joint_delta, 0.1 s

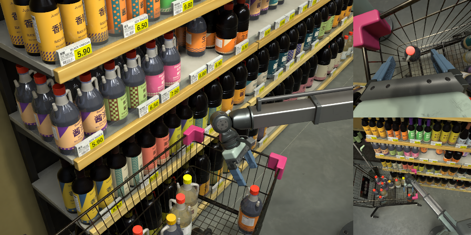R joints -91 85 197 195 22 -111 40, -44 793 736, -34 -44 -83, -81 59 2, 94. Camera -976 1124 1708, 80 -7 -60, -8 -100 0

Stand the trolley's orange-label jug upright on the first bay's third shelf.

R499495503503487495488500
